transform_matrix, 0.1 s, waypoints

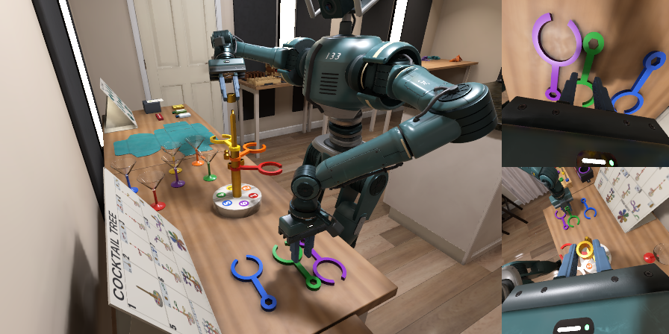R 422 -32 372, 18 69 -70, 97 -25 -1, 27. L 408 345 50, 0 1 -100, 100 0 0, 28. Base. Camera 741 766 566, -38 -80 -46, -90 44 -2
right matrix: 0.182 0.967 0.177 0.422 0.679 -0.254 0.688 -0.032 0.711 -0.005 -0.703 0.372; gripper: 0.027
left matrix: -0.003 1.000 0.002 0.408 1.000 0.003 0.007 0.345 0.007 0.002 -1.000 0.050; gripper: 0.028
base: 0.000 0.000 0.000

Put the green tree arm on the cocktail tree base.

right matrix: 0.183 0.967 0.177 0.428 0.679 -0.255 0.688 -0.016 0.711 -0.006 -0.703 0.370; gripper: 0.000
left matrix: -0.003 1.000 0.002 0.409 1.000 0.003 -0.008 0.344 -0.008 0.002 -1.000 0.036
